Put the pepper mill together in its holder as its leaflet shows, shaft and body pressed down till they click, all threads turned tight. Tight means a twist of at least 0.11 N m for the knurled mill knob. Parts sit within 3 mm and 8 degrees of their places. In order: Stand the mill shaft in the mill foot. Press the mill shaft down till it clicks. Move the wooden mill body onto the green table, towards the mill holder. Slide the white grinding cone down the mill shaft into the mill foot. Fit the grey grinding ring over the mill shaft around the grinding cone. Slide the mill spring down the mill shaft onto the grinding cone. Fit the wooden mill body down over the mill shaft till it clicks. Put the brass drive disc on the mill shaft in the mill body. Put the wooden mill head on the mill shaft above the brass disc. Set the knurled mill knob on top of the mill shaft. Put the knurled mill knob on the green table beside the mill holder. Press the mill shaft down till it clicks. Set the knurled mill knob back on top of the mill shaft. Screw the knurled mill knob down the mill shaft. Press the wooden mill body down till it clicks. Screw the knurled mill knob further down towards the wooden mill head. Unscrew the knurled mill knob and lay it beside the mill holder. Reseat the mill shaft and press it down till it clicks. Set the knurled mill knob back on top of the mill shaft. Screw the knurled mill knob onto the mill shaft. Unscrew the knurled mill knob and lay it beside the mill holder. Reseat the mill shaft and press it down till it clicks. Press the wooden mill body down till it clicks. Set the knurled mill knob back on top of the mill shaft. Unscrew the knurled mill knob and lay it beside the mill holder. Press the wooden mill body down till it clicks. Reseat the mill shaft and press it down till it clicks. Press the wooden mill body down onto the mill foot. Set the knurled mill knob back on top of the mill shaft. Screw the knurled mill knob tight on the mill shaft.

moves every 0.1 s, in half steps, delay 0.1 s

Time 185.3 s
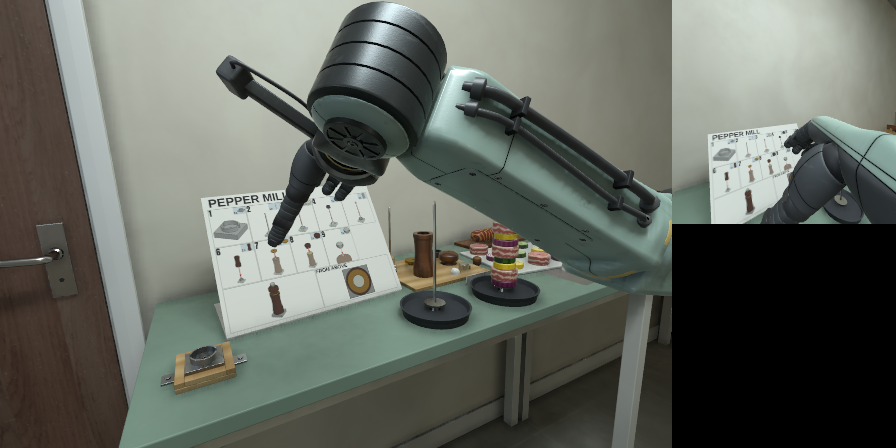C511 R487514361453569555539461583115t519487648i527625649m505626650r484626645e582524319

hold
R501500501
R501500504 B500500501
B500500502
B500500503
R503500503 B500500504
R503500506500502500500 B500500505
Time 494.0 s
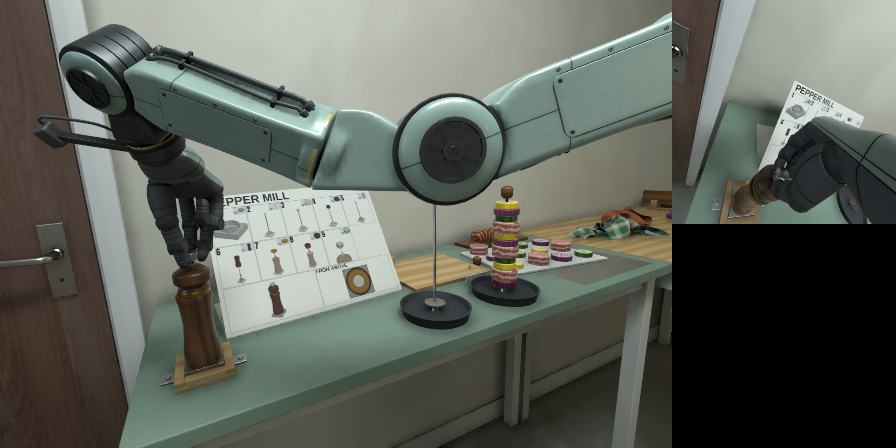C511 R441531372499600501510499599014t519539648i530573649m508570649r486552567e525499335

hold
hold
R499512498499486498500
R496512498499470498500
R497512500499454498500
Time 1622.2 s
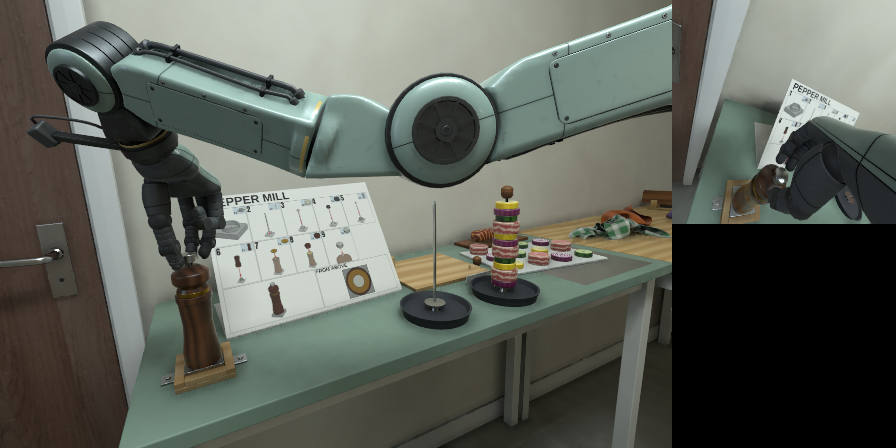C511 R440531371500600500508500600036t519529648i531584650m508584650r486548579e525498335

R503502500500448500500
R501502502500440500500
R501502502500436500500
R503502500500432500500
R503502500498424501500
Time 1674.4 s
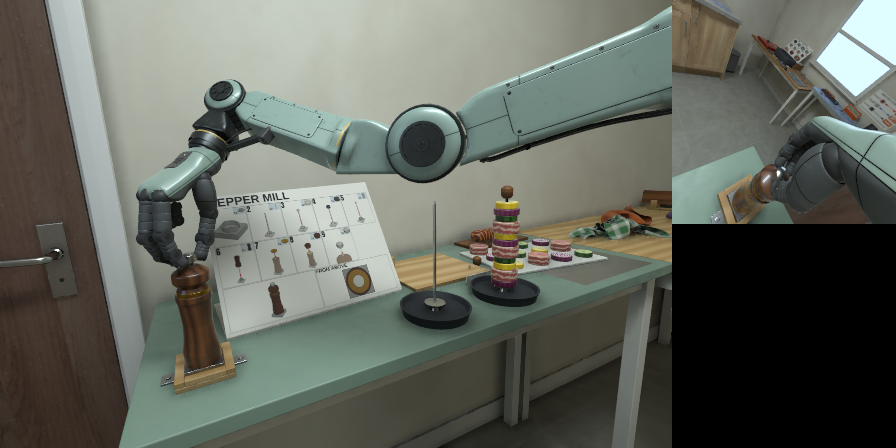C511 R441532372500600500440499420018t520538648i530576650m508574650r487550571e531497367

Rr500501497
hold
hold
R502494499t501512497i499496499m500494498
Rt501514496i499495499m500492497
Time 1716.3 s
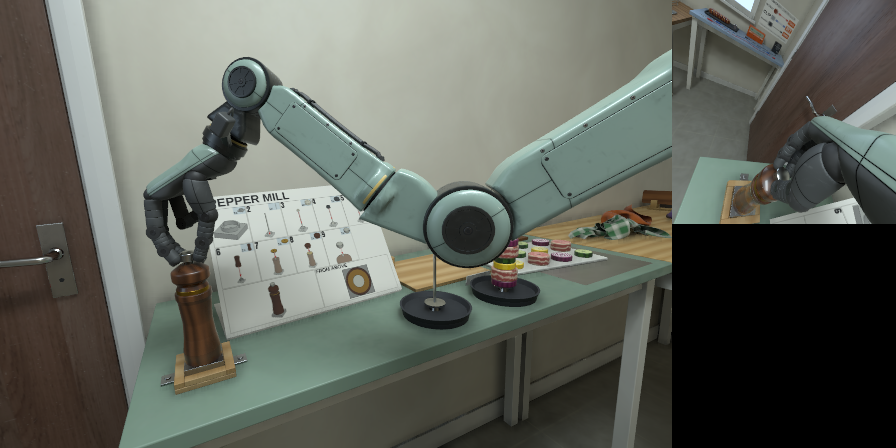C511 R441531371500600499401500512015t520539648i531573650m507572650r487551568e539522353

hold
hold
hold
R503492500500520500500
R503494500500542500500
R503494497500560500500
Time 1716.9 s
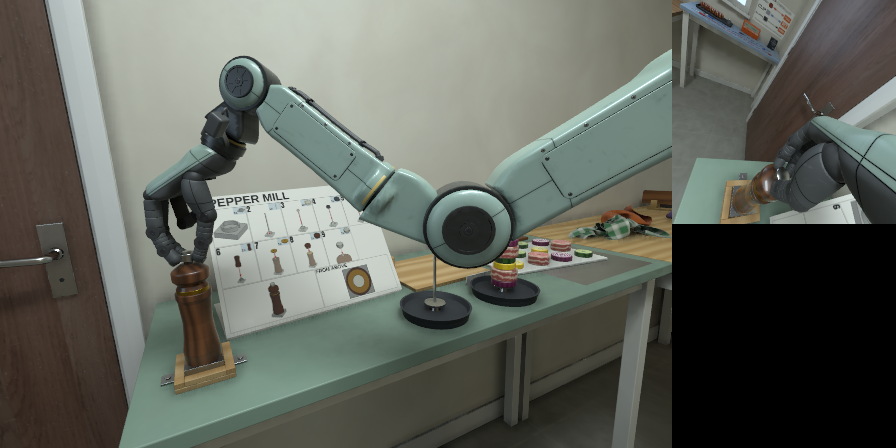C511 R440531372500600500402500518015t520539648i531573650m507572650r487551568e539522352

R502494496500572500500
R500494497502564499500
R502494499502548499500
R503494500503528500500
hold
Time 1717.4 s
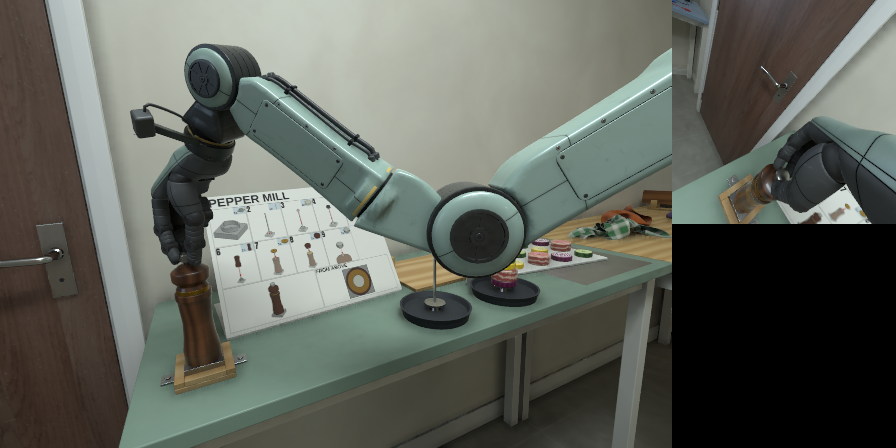C511 R440531371500600499428500569015t519539648i531572650m507573650r487551568e537521342

hold
hold
R502492499500514500500
R502492499500528500500
R502494499500532500500
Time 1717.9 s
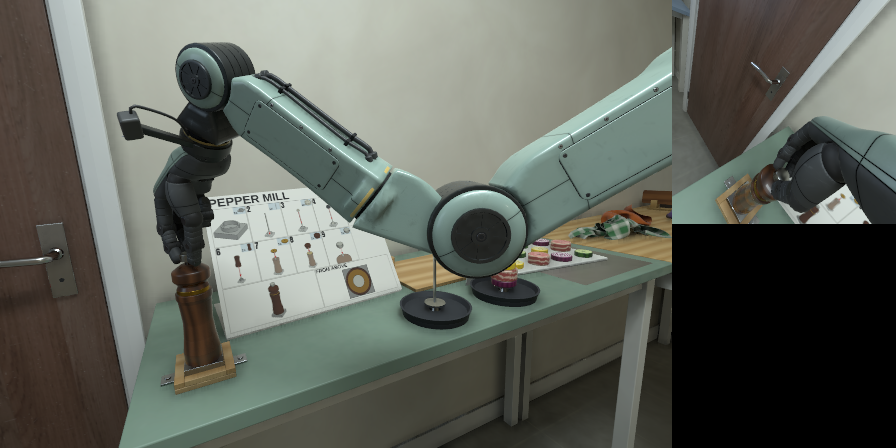C511 R441531371500600500434500575015t518539648i531572650m507573650r487551568e535520341

R502494499500530500500
R502492499500518500500
hold
Rt506521493m500488495r500500499
hold
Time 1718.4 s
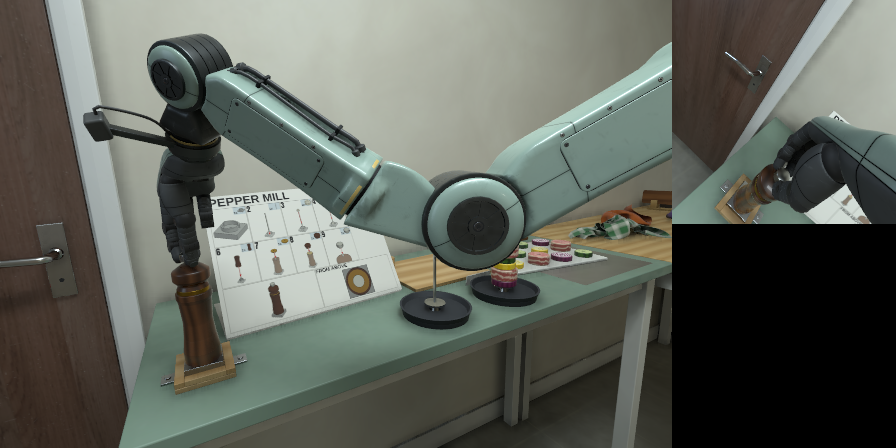C511 R440531371500600500448500586015t517539648i531572650m507574650r487551568e534518339

hold
R503494500500512500500
R503494500500524500500
R502494499500528500500
R502494499500526500500t507521493
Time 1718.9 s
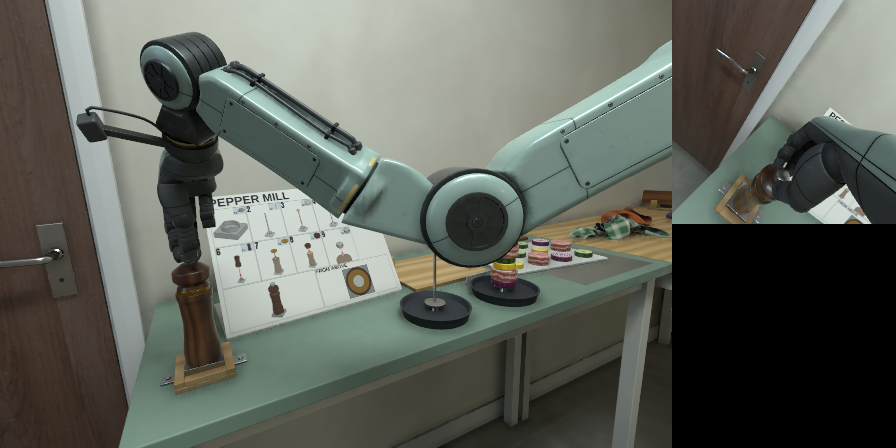C511 R441531371499600500458500591015t517539648i531572650m508574650r487551567e532515337

R502494499500516500500
hold
hold
R503494500500512500500
R502494499500522500500
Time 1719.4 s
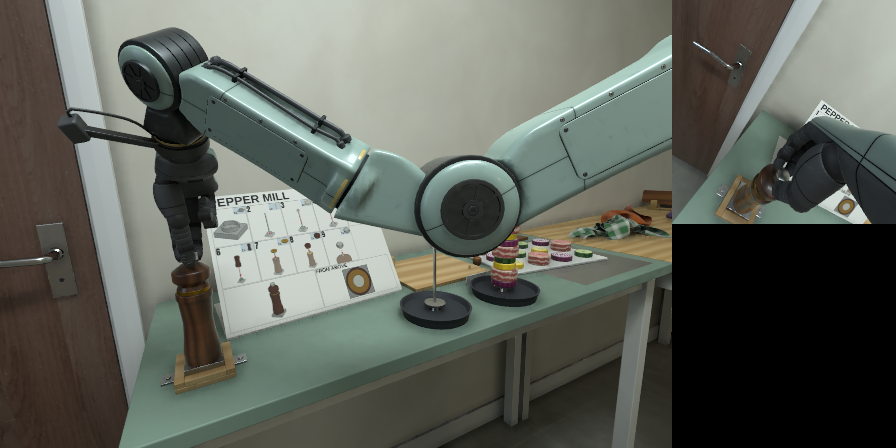C511 R441531371500600500467500594015t518539648i531572650m508574650r487551567e531514337

R500492500500526500500t508521493i497490497
R502492499500524500500
R502492499500514500500
R502494499500506500500
hold
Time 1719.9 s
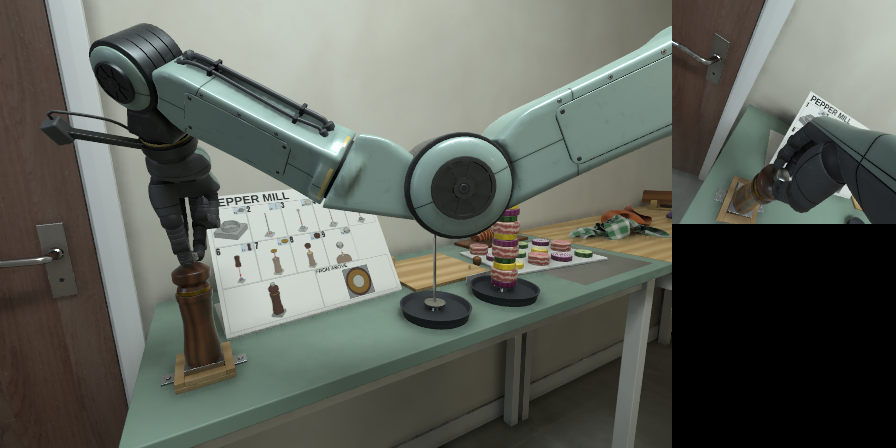C511 R440531371500600500485500599015t517539648i531572650m508574650r487551567e528508336

Rt509521493m499487494
hold
hold
R503494500500510500500
R503494500500520500500
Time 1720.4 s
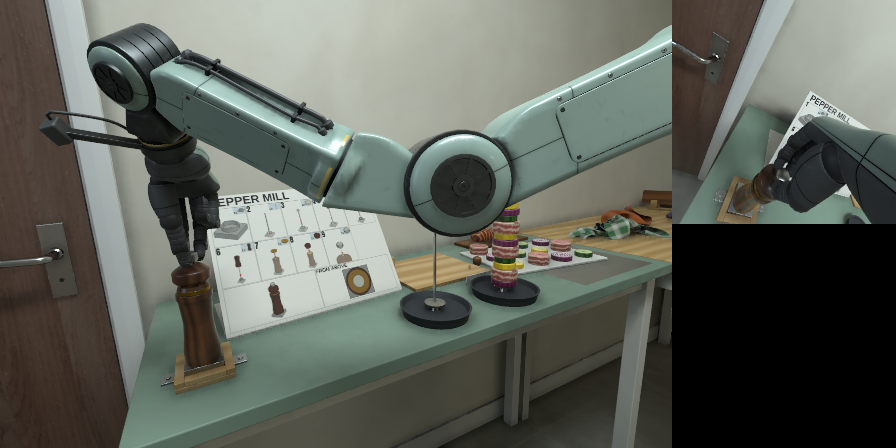C511 R440531371500600500487500599015t518539648i531572650m507573650r487551567e528507335

R502494499500524500500
R502494499500522500500
R503494500500514500500
hold
hold
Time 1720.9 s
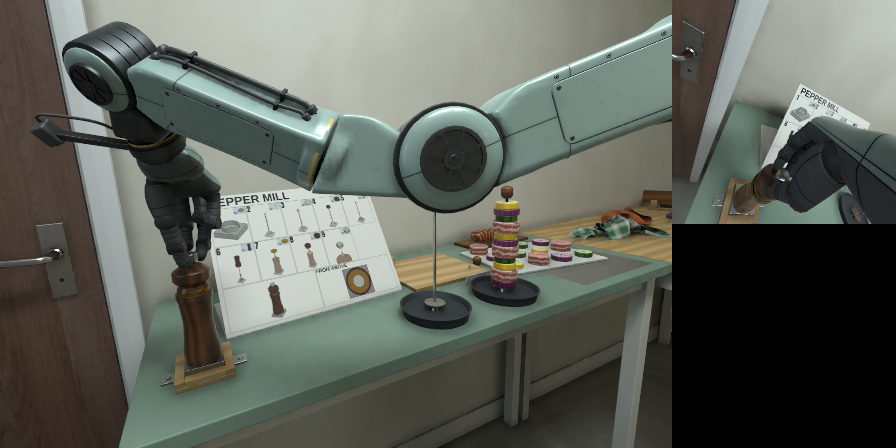C511 R441531371500600500503500600015t518539648i531572650m507573650r487551567e526501335

R500494500500510500500t509521493
R500494500500520500500
R502494499500522500500
R503494500500520500500
R503492500500514500500
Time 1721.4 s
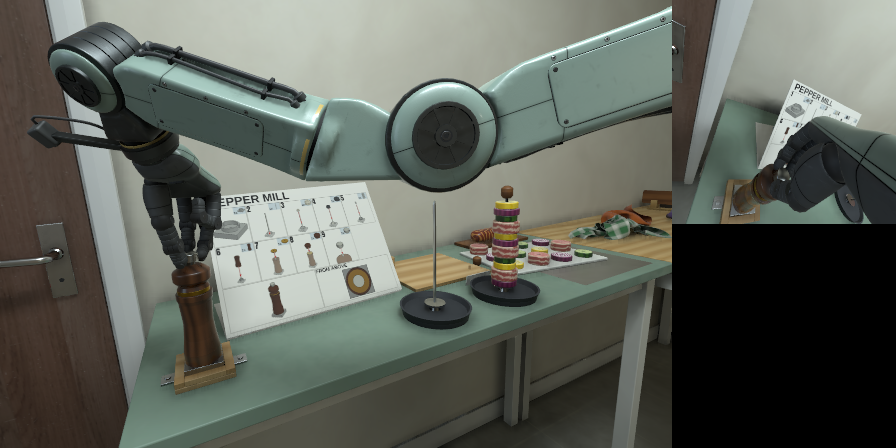C511 R440531371500600500516500599015t521539649i530571650m507573650r487551567e523494335

hold
hold
hold
hold
Rt504521493i498491497
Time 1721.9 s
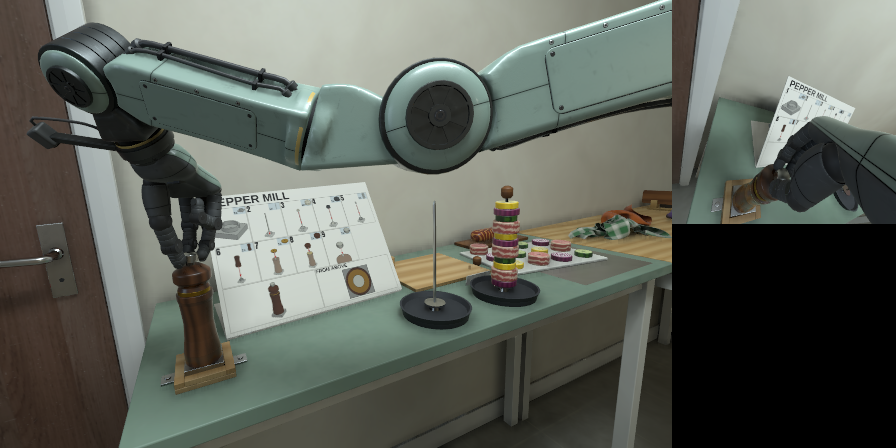C511 R440531371500600500520500598014t522539649i530571650m507573650r487551567e523492335

hold
hold
hold
hold
Rt502521493
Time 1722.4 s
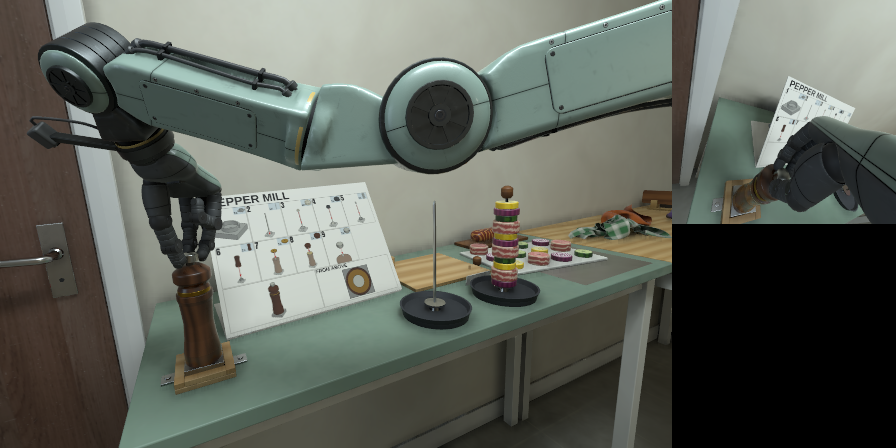C511 R440531371500600500520500598014t522539649i530571650m507573650r487551567e523492335

hold
hold
hold
hold
Rt501520493m501488495
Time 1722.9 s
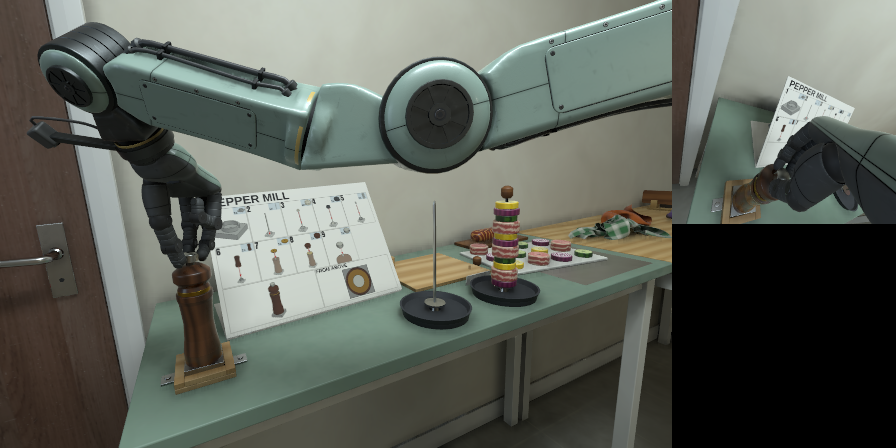C511 R440531371500600500520500598014t522539649i530572650m507573650r487551567e523492335

hold
hold
Rt499521493
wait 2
R502494499500496500500t499519494i499492497m499489495
R502494499500492500500t499518494i499493497
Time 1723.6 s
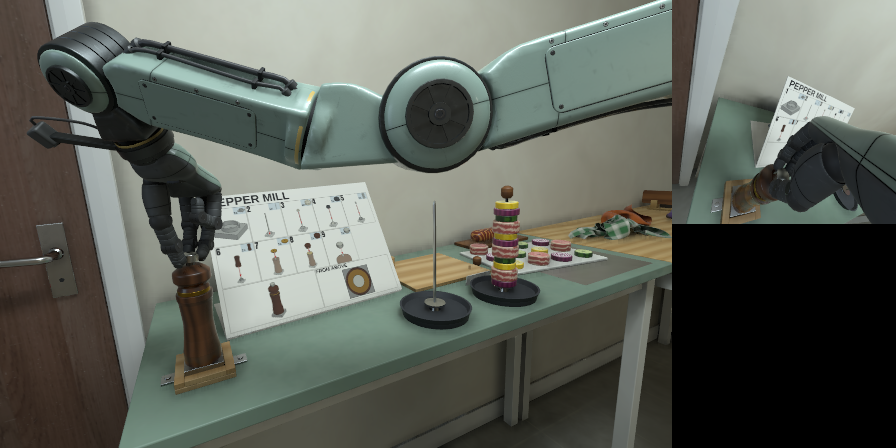C511 R440531371500600500519500598015t522539649i530571650m508574650r487551567e523492335

R502494499500492500500t499517495i499493498m500490496
R501494502501494502500t498516495i498494498m500490496
R501494502500496503500
Rt498516495
R502494499500500500500t498515495i499494498
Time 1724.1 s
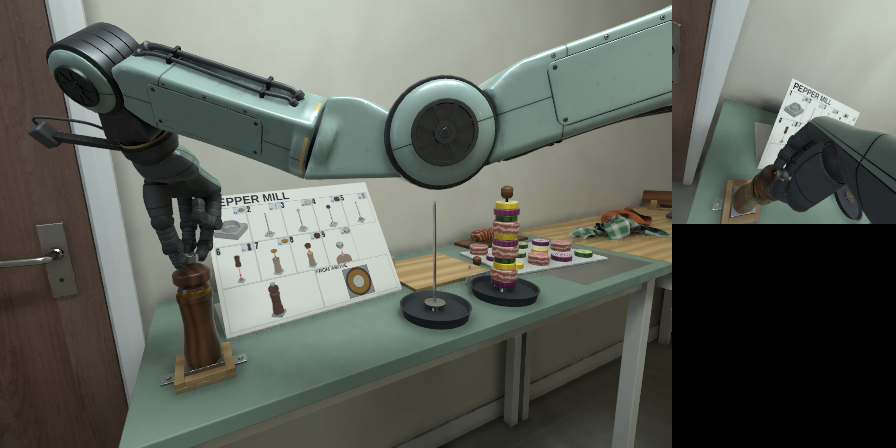C511 R440531371500600500514500599015t522538649i530572650m508574650r487551567e524496335

Rm500491496
R502492499
hold
hold
hold
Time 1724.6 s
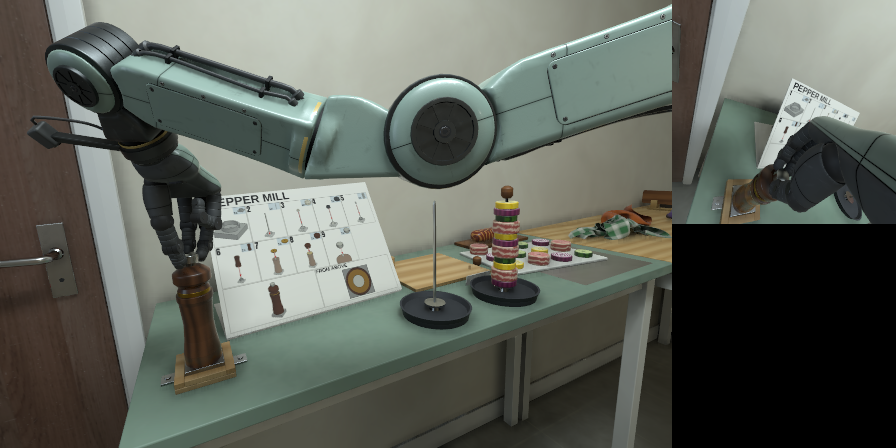C511 R440531371500600500514500599016t521538649i530572650m508574650r487551567e524496335

R500494500t497515495i499495498
R498494501
hold
R500496500
hold
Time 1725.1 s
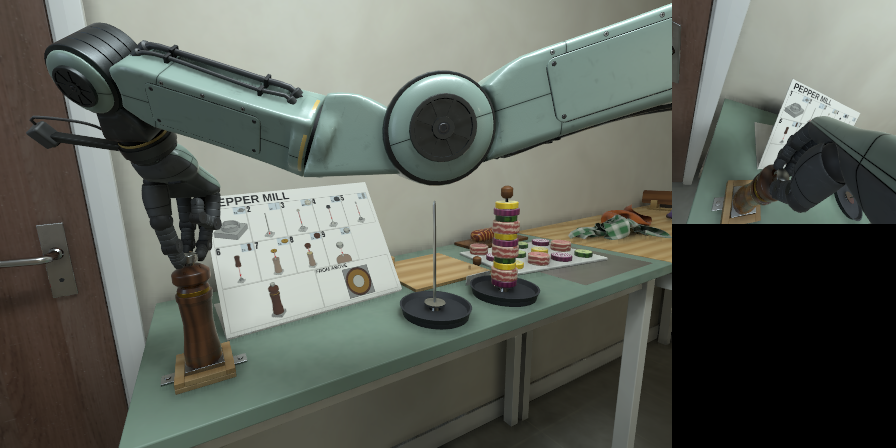C511 R440531371500600500514500599016t521538649i531572650m508574650r487551567e523495335

R502496499
hold
R502498499
hold
hold
hold
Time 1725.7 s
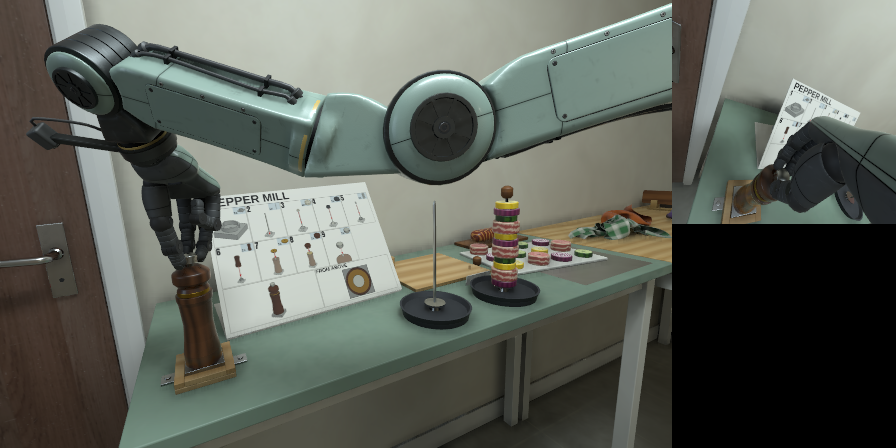C511 R440531371500600500514500599016t521538649i531572650m508574650r487551567e523495335

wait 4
Rt497513496i499496499
Rt497512497m500491497
Rt497511497i499497499m500492497
hold
Rt497511497
Rt497510497
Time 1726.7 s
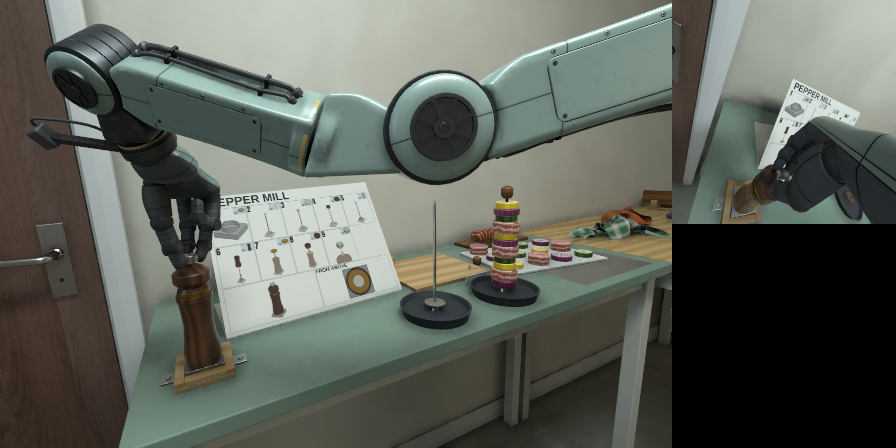C511 R440531371500600500514500599016t520538649i530572650m509574650r487551567e523495335

Ri500497499
hold
Rt497509497m500493497
Ri499498499
Rt497508498
Rt498507498i499499500m499494498r500500501
hold
Rr500500502
Rm500494498r500499502
Rt498506498
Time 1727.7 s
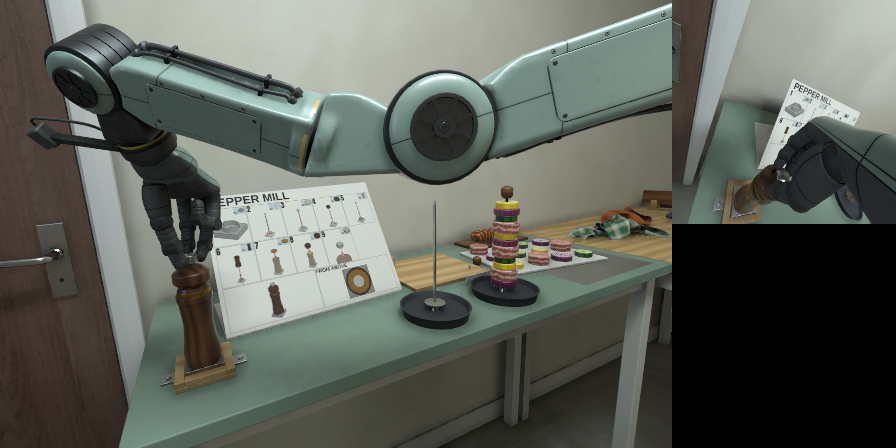C511 R440531371500600500514500599017t519538649i530572650m508575650r487551569e523495335

hold
Rm500495498r500500501
Rt499505499
Rr500499502
Rt499504499r500499502
Ri500499500m500496499r500499502
Rr500500502
Rr500500502
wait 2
Rt499503499r500500501
hold
Rm500496499r500499502
hold
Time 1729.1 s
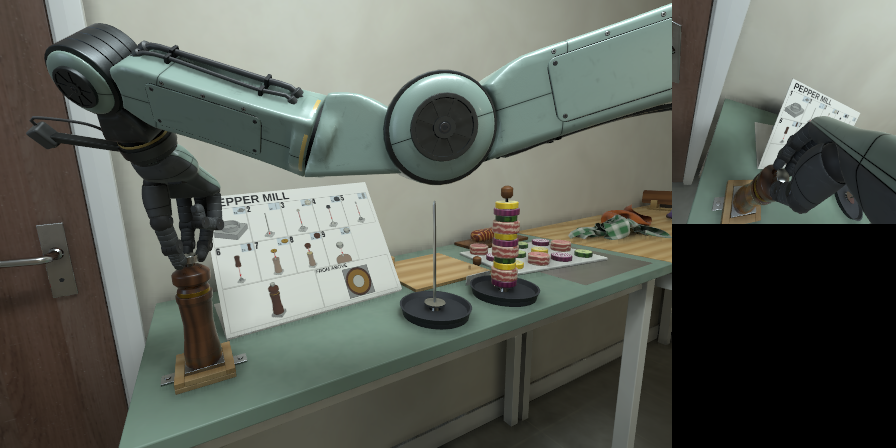C511 R440531371500600500514500599018t520536649i531573650m508575651r487549576e523495335

hold
Rt500501500i500500499m500498499
Rt501500500i500499500m500500499r500501499
Rt500499500i500501500m500501500
Rm500501500
Rt499499500i500501500m500501500
Rt500498500i500502500m500501500
Rt500495500i499506500m500505500
Rt500492500i500512499m500509499r500499502
Ri500509499r500499503
Rt500497500i500505500m500504500r500499504
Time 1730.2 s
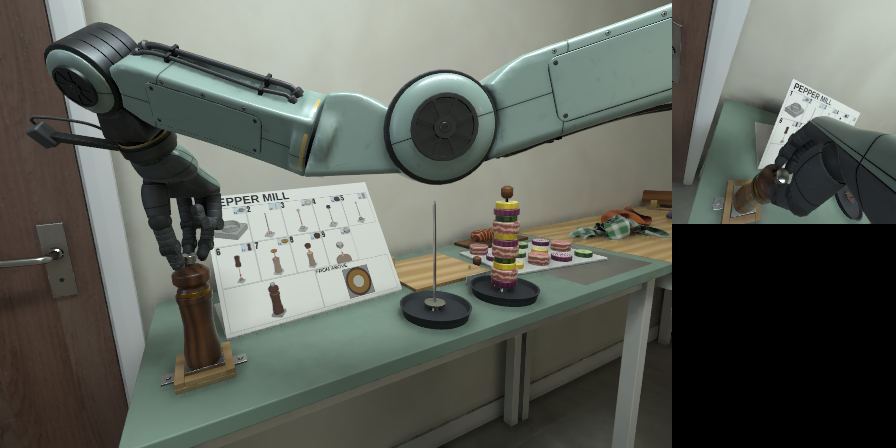C511 R440531371500600500514500599030t520531649i530580650m508581651r487549575e523495335

Ri500500501m501500500
Ri500499500m500499500
hold
Rm500499500
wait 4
R501500502500480500500
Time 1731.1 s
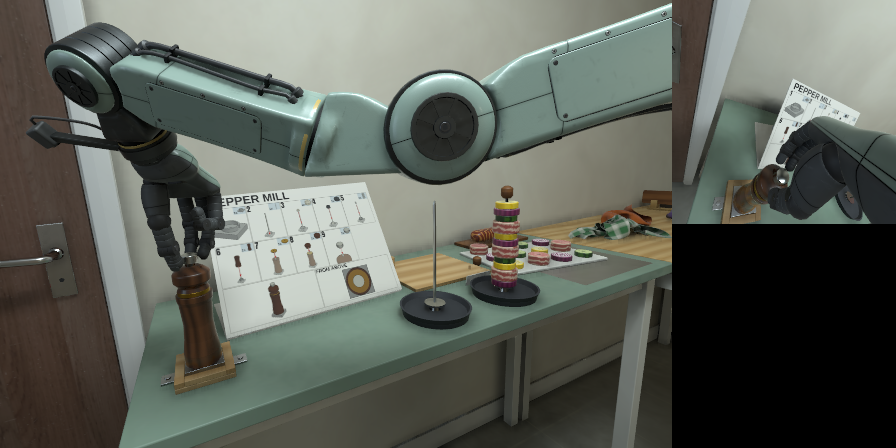C511 R440531371500600500514500599037t519528649i531584650m508584650r487548579e523495335

R501500502500458500500
R503500500500448500500
R501500502500442500500
R500502500500438500500
R500502500500432500500
